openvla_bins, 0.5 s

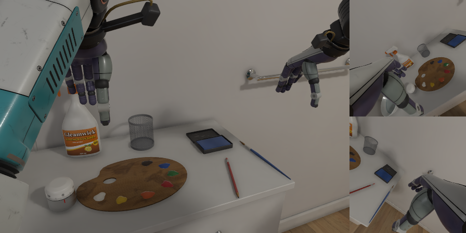R 312 -56 653, 1 92 40, -36 -37 86, 93, tips 15 -10 122, 21 103 119, 4 105 123, -13 105 119, -28 101 98. L -131 -21 447, 1 92 40, 36 37 -86, 92, tips 15 10 122, 19 -103 119, 4 -90 124, -13 -95 122, -28 -97 101. Camera 435, -1 -92 -40

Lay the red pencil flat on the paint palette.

128 128 128 128 128 128 255 128 128 128 128 128 128 128 128 128 128 128 128 128 128 128 128 128 128 128 128 128 178 128 128 128 127 128 128 130 151 104 131 158 95 135 168 101
